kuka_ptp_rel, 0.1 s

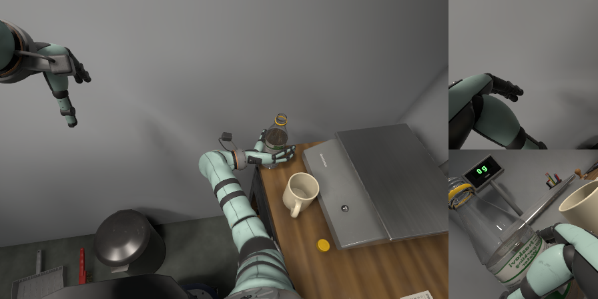R joints 23 15 -15 70 67 124 -38, 488 -432 97, 67 -74 0, -74 -67 0, 81, tips 13 -10 104, 18 88 105, 3 89 105. L joints 132 43 -89 112 118 -94 126, 405 -22 404, 0 0 -100, -100 0 0, 81, tips 13 10 103, 18 -89 104, 3 -90 105. Torso joints 292. Camera 82 -214 681, 56 -8 -83, -14 -99 0

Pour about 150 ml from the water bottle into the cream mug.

R: GRIP(76.4)
R: SET_index({index_x 0.0, index_y -1.4, index_z 0.5})
R: SET_middle({middle_x 0.0, middle_y -1.1, middle_z 0.0})
